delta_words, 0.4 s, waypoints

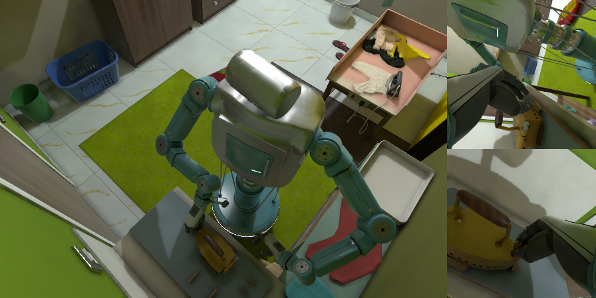R -96 1154 273, 9 97 -23, -72 -9 -69, 2, tips 15 39 124, 23 56 125, 6 56 124. L 146 1148 204, -54 84 3, 33 24 -91, 16, tips 16 -31 125, 24 -62 125, 6 -62 125. Base. Camera 1274, 1 87 49, 100 -1 0

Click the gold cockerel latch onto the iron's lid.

R up 5 near 1 tipnear 1 close 2t503523490i498491496m499489496 L near 1 close 1t500500499i500501500m500499500
